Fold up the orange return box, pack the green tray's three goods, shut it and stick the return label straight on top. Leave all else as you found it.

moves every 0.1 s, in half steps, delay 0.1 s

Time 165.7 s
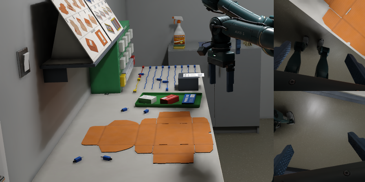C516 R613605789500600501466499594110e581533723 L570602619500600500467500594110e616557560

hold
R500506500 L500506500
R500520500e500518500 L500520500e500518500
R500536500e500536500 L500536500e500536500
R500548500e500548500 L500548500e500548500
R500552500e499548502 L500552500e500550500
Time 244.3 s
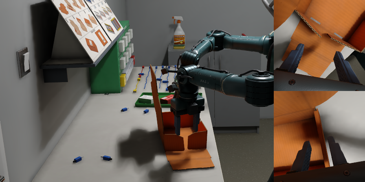C516 R531641679468595498492500600035e586582746 L539641611496599511590499543065e585584545

R500504452502500486500e479494449 L503508466499462496505
R500510454502500486500 L502510469497460495500e514498485
R501514457501500488500 L502512469497460495505
R502524463501500490500 L500512475499460496500
R501540473500500492500 L502518476499460496506
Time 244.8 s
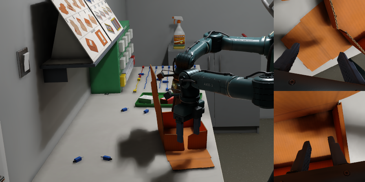C516 R531641668479598499492500600035e581582734 L539642604496600509572497569077e589584541

R500546485 L499520479499462496500
R500548494 L501524482499462496505
R501548498 L502526484499460498500
R501548498 L502528486497460497505
R501546498 L501532490497462495500
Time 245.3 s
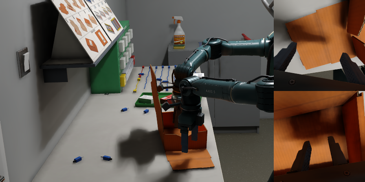C516 R532654665483598499492500600035e580588729 L540648598497600506540496591092e591586539

R499542498 L500534494499462496505
R500536500 L500534494499462496500
R500528500 L500534492499462496506e495504505
R500526500 L500536494499460496500
R500530500 L500534494499462498500
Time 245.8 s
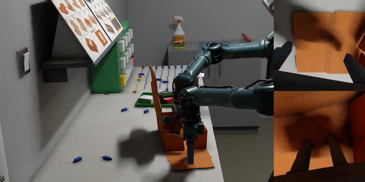C516 R532662664482598499492500600035e580593728 L540657596499600504506496600104e591589539

R500532500 L499524496499476498500
hold
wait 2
L494502498500502500500
L492504498
L494514498
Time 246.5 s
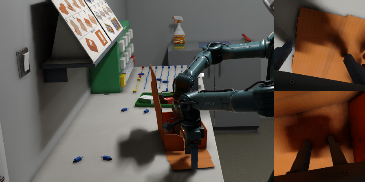C516 R532662664482598499492500600035e580594728 L540661595500600503492497600104e590590540

L496524501
L495522511
L495510519
L497510520
L497508512
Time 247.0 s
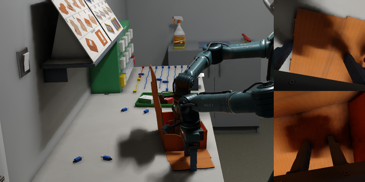C516 R532662664482598499492500600035e580594728 L540663596500600503492497600104e589591541

L497498512
L497486512
L498466516
L497450520
L496444530
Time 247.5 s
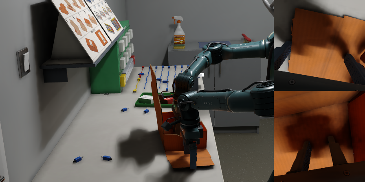C516 R532662664482598499492500600035e580594728 L540660597500600502492498600106e589590541

L496442536
L495448540e485476517
L495464534e488482513
L498506493e506500493
L500550452e526516472
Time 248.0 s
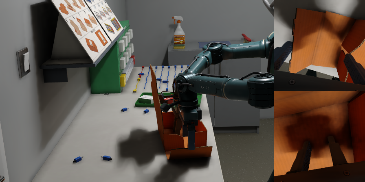C516 R532662664482598499492500600035e580594728 L539646604500600502492498600105e586585544

L502586447
L500592471
L497564497
L494524515
L496498515
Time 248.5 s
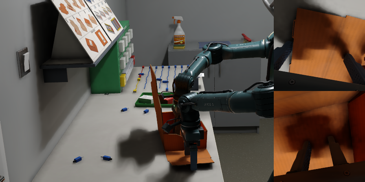C516 R532662664482598499492500600035e580594728 L540662596500600503493497600104e589591541

L497486510
L497464512
L496444515502500499495
L496424524
L496414530502500501480e491466510
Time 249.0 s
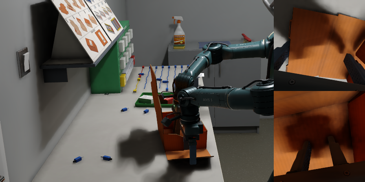C516 R532662664482598499492500600035e580594728 L540656599500600503492497600104e588589541

L494412538506502508500e497462505
L494414546514502516476
L494424554520502520500
L493436564522502518476
L492456575522502516500
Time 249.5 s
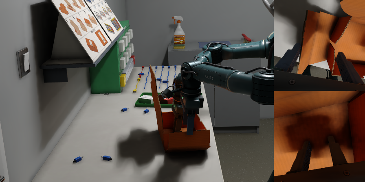C516 R532662664482598499492500600035e580594728 L539634609490599512494487599068e588582542

L492472583524504513481
L492494585523504506500e479500523
L490506582520504503500
L492510552512502501500
hold
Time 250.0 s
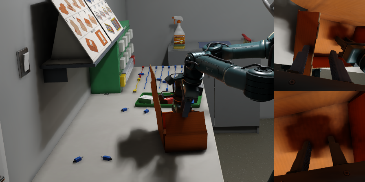C516 R532662664482598499492500600035e580594728 L538627630481593531499469595040e584581547

hold
hold
L496504501501500498500
hold
L497502479
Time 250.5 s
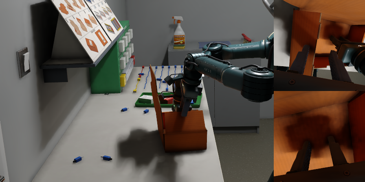C516 R532662664482598499492500600035e580594728 L538627632481592533499466594040e583581548

L500498438
L501500405502500501500
L502510395506500500500
L504516393508502500500
L506516392506502500500
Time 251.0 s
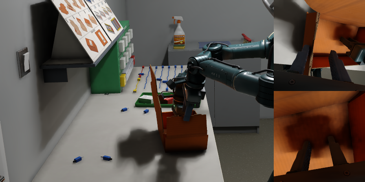C516 R532662664482598499492500600035e580594728 L538627619481592534499465594040e594584537

L508520394506502500500
L506530400508502500500
L506550417513502499500
L501570442516502500500
L497564487520502501514
